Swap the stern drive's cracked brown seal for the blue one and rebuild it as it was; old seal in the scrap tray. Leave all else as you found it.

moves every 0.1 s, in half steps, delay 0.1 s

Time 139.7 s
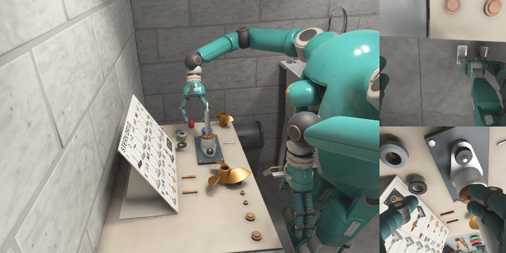C528 R504633516503587451598488484059t500462645i512537647m488537647e560569587 L560633387501600500495500600126t500575645i512426647m488426647e602556328

R546510445470470500500e502530499
R527514440483482498500
R514512442
R506510461
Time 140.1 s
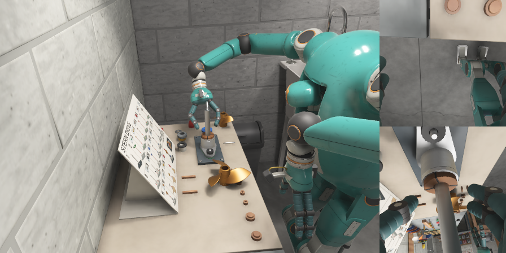C528 R513635504514576436599487506059t500462645i512537647m488537647e562575588 L560633387501600500495500600126t500575645i512426647m488426647e602556328

R502504483
hold
R498500501498500501500
hold
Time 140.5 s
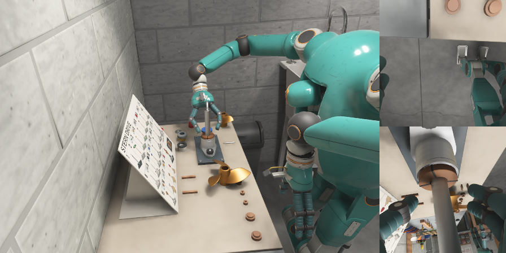C528 R514636501515576436599487506059t500462645i512537647m488537647e560577586 L560633387501600500495500600126t500575645i512426647m488426647e602556328

hold
R499510498t500503500i500498500m500498499
R498522497t500506499i500495499m500495499
R498530497503500500500t500502500i500498500m500498500
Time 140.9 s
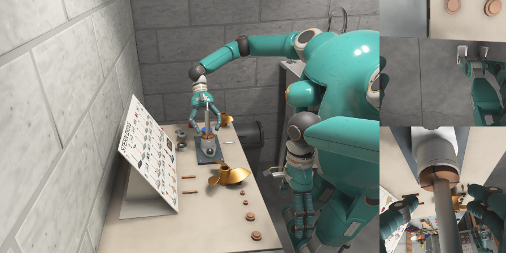C528 R513637500514575436599487507057t500463645i512537647m488536647e560578586 L560633387501600500495500600126t500575645i512426647m488426647e602556328

R498526497t500499500i500501500m500501500
R499516498i500502500m500502500
R500506500i500501500m500501500
hold
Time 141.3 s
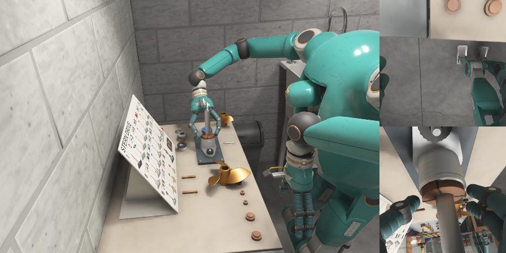C528 R513641500514576437599487506055t500464645i512536646m488536647e559580585 L560633387501600500495500600126t500575645i512426647m488426647e602556328

hold
Rt500505500i500495500m500495500
hold
Rt500505500i500495500m500495500
Rt500501500i500499500m500499500
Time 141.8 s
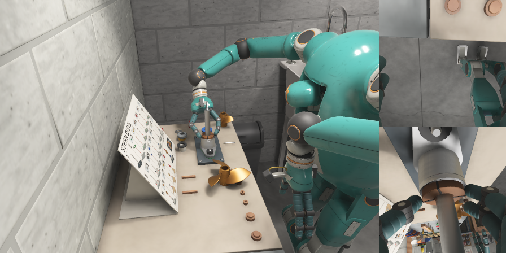C528 R513641500514576437599487506048t500467645i512533646m488532647e559580585 L560633387501600500495500600126t500575645i512426647m488426647e602556328

Rt500504500i500497500m500497500
Rt500506499i500495499m500496499
hold
Rt500505499i500494499m500496499
Rt500505499i500493499m500496500
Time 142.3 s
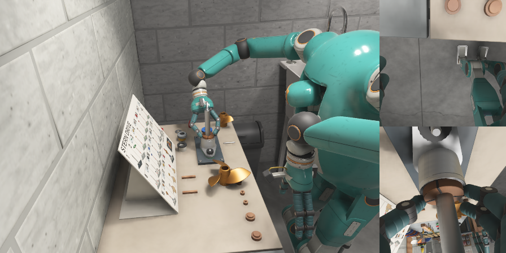C528 R513641500514576437599487506041t500472645i512531646m488528646e559580585 L560633387501600500495500600126t500575645i512426647m488426647e602556328

Rt500505499
hold
R500496500t500502500i500495500m500500501
R500486500i500496500m500501500
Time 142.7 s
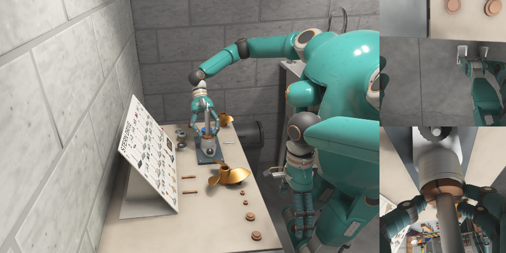C528 R513641500514576437599487506038t500473645i512530646m488525646e559580585 L560633387501600500495500600126t500575645i512426647m488426647e602556328

R500474500t500501500
R500462500t500501500i500497500m500502500e501476504
R500456500e501472504
R502456499e501476504
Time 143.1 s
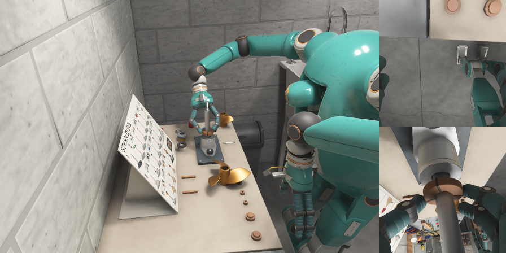C528 R513635500514576437599487506039t500472645i512530647m488526646e560578586 L560633387501600500495500600126t500575645i512426647m488426647e602556328

R502462499t500501500e501482504
R500466500e500484503
R500466500e501484502
R500464500e501484502
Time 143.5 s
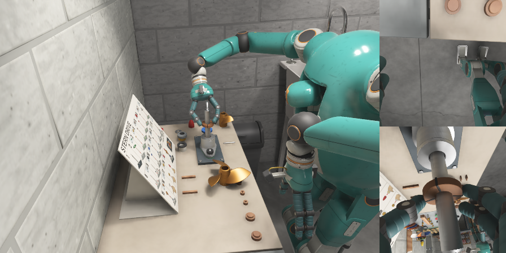C528 R513627500514576437599487506040t500471646i512530647m488527646e560573587 L560633387501600500495500600126t500575645i512426647m488426647e602556328

R500456500e501480502
R500446500499500498500e501476502
R500434500e501472502
R500432500e501470502
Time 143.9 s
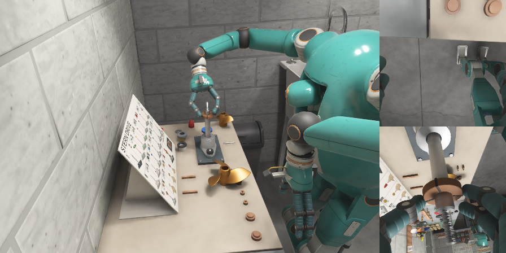C528 R513616500514576437599487506040t500471646i512530647m488527646e560569587 L560633387501600500495500600126t500575645i512426647m488426647e602556328

R502430499
R502428499
R496432505500504500500
R485434514500510500500
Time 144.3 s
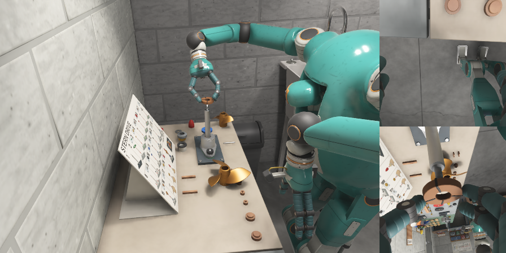C528 R513601500514576437599487506040t500471646i512530647m488527646e560562587 L560633387501600500495500600126t500575645i512426647m488426647e602556328

R468456531502524499500
R446486551500542497500e526480518
R430510567500556497500e531484522
R426520571502558499500
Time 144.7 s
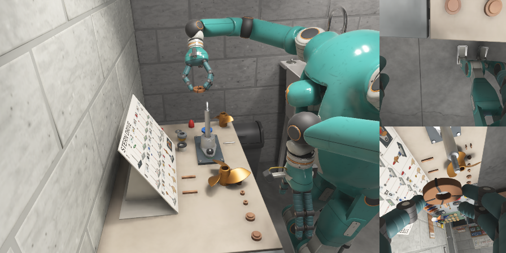C528 R504595508500577436598486483040t500471646i512530647m488527646e563558589 L560633387501600500495500600126t500575645i512426647m488426647e602556328

R426524571503560498500
R428528567503560498500
R431538562502564499500
R437550552502566499500
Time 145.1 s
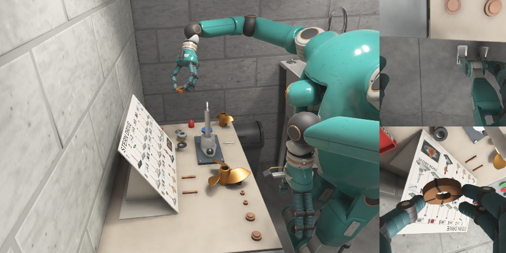C528 R487600523474578443580485443040t500471646i512530647m488527646e567557592 L560633387501600500495500600126t500575645i512426647m488426647e602556328

R442564543502568496500e496500498
R450576533502568496500
R458586521500566497500
R468590511500564497500
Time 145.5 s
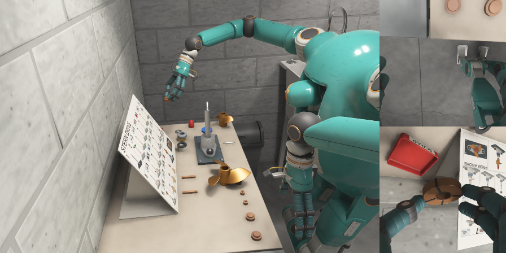C528 R475615532452580464543485411040t500471646i512530647m488527646e567557592 L560633387501600500495500600126t500575645i512426647m488426647e602556328

R478582507500554497500
R484562502500540500500
R491540502500526500500
R497520500
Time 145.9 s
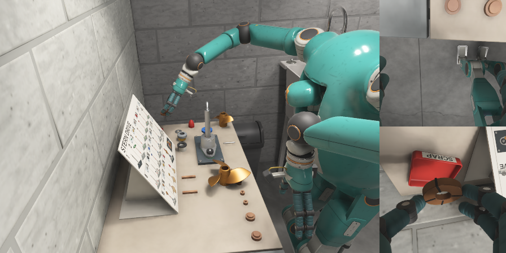C528 R470631533444581482510485402040t500471646i512530647m488527646e561564588 L560633387501600500495500600126t500575645i512426647m488426647e602556328

hold
hold
hold
R487510500
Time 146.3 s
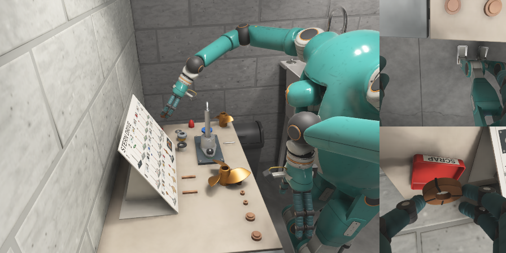C528 R470632533443581484507485401040t500471646i512530647m488527646e560565587 L560633387501600500495500600126t500575645i512426647m488426647e602556328

R474520499
R463532498
R455538496
R452540496
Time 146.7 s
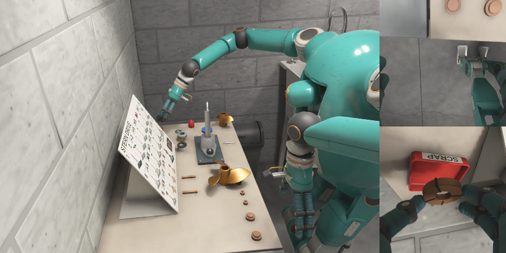C528 R464637533444581484507485401040t500471646i512530647m488527646e557568584 L560633387501600500495500600126t500575645i512426647m488426647e602556328

R450540497
R456542498
R463544498
R474540499500502500500
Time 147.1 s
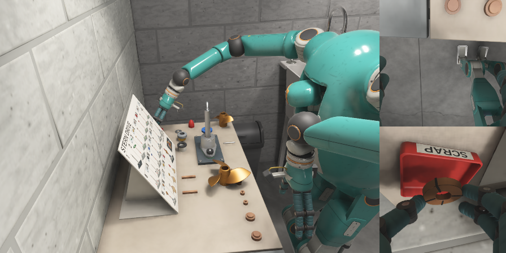C528 R455646532444581484507485401040t500471646i512530647m488527646e551575577 L560633387501600500495500600126t500575645i512426647m488426647e602556328

R483538500e486518478
R490534500
R496526498
R500514500
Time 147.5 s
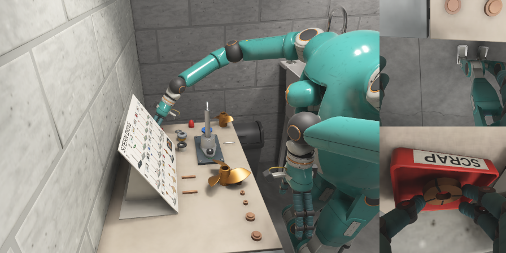C528 R451654532444581484506485401040t500471646i512530647m488527646e547580572 L560633387501600500495500600126t500575645i512426647m488426647e602556328

hold
hold
hold
Rt500501499i500498499m500501500
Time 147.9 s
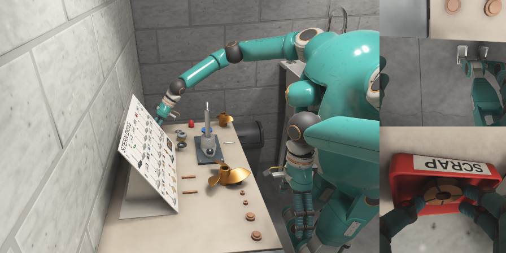C528 R451655532444581484506485401040t500471646i512530647m488527646e547581571 L560633387501600500495500600126t500575645i512426647m488426647e602556328

Rt500498500i500500499m500503501
Rt500495500i500503500m500506501
Rt500495500i500503500m500506500
Rt500496500i500503500
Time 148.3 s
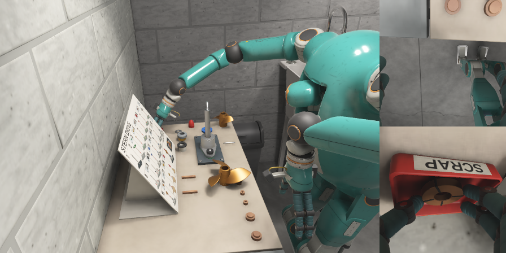C528 R451655532444581484506485401046t500468646i512532647m488531647e547581571 L560633387501600500495500600126t500575645i512426647m488426647e602556328

hold
Rt500499500
hold
R502492499
R504478499
R507464500
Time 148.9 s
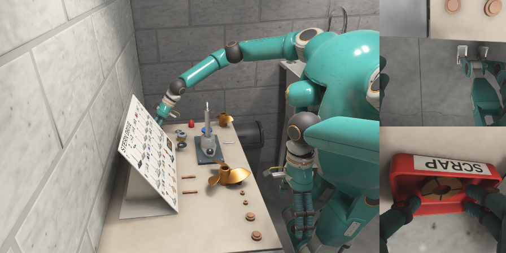C528 R451655532444581484506485401052t500465646i512534647m488534647e547580572 L560633387501600500495500600126t500575645i512426647m488426647e602556328

R510458500
R510454500
R510454500
R508456501
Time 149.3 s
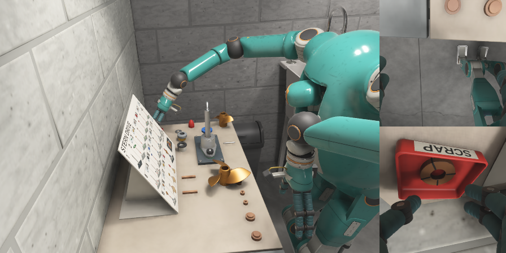C528 R453646532443581484506485401052t500465646i512534647m488534647e549576575 L560633387501600500495500600126t500575645i512426647m488426647e602556328

R508460501
R507472500
hold
R500498500
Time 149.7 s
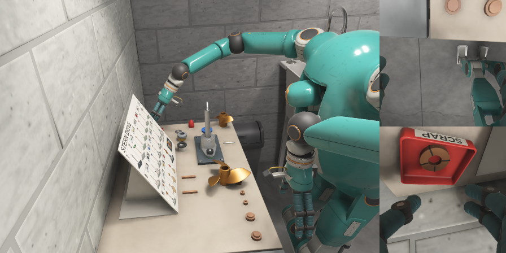C528 R455638532443581484506485401052t500465646i512534647m488534647e551571578 L560633387501600500495500600126t500575645i512426647m488426647e602556328

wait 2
Rt500498501i500502501m500502501
Rt500488503i500511503m500512503
Rt500476504i500525503m500525503
Rt500466500i500534500m500534500
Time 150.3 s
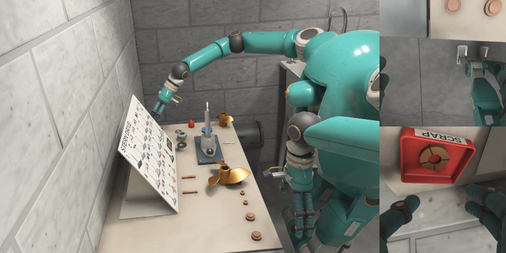C528 R455638532444581484506485401059t500462647i512537648m488537648e551571578 L560633387501600500495500600126t500575645i512426647m488426647e602556328

Ri500525498m500525498
Rt500483496i500517496m500517496
Rt500491497
Rt500495498
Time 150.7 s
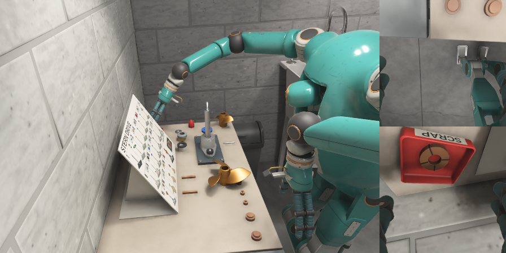C528 R455638532444581484506485401124t500428647i512570648m488569648e551571578 L560633387501600500495500600126t500575645i512426647m488426647e602556328

Rt500499499
R508498501t500509500i500492500m500491500
R525496504502498496500t500512500i500488500m500487500
R542492506502496493500t500512500i500489500m500488500
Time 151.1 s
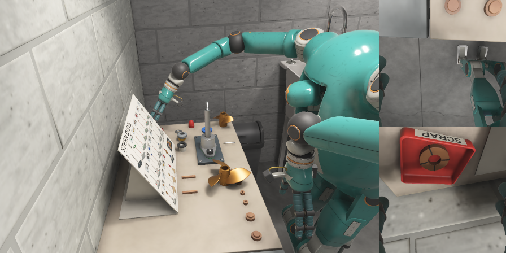C528 R456638532444581484506485401126t500427646i512572647m488571647e551571578 L560633387501600500495500600126t500575645i512426647m488426647e602556328

R554488509504494492500t500509500i500489500m500489500e526472528
R563488510504494492500t500507500i500489500m500488500
R564488509503496490500t500505500i500489500m500488500
R564492509503496490500t500506499i500489499m500489499
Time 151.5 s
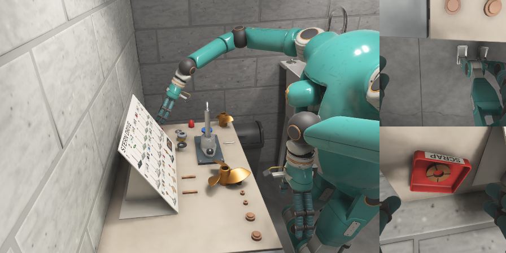C528 R466635534448584484509487401098t500441646i512556647m488555647e556566584 L560633387501600500495500600126t500575645i512426647m488426647e602556328

R563488508504494489500t500507499i500489496m500488493
R564488509504494489500t500508500i500488492m500488489
R564488509503494490500t500508500i500493493m500494493
R564490509503496490500t500509496i500495493m500496494
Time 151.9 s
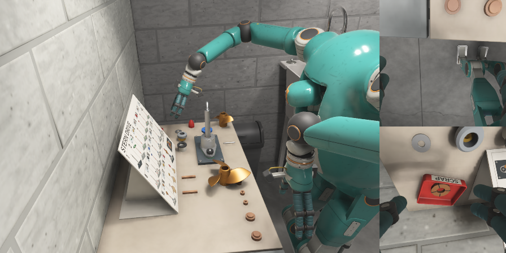C528 R481633536455588485512489401074t500449645i512541643m488539641e563562590 L560633387501600500495500600126t500575645i512426647m488426647e602556328

R564490509504496489500t500509493i500497495
R562490509504494489500t500509489
R562488509503494490500t500505493i500499498m500500499
R564494509504494489500t500504495i500501500
